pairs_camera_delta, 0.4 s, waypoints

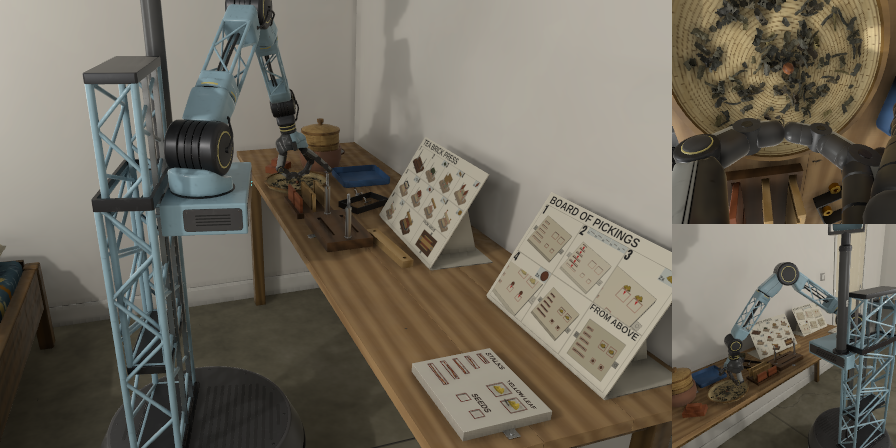R -142 -178 2256, 17 89 42, 94 -28 21, 0, tips 0 -11 158, 30 117 164, 0 9 161, -30 116 164. Base. Camera 1520, 1 -93 -38

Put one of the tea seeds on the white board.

position x=-6 y=-2 z=+54 rotation rx=+0.4 ry=-13.9 rz=-5.4 grip=+19 thumb thumb_x=+0 thumb_y=-11 thumb_z=+0 index index_x=+0 index_y=+8 index_z=-7 middle middle_x=+0 middle_y=+11 middle_z=+0 ring ring_x=+0 ring_y=+9 ring_z=-7 | base forward=+0 left=+0 turn_left=+0.0
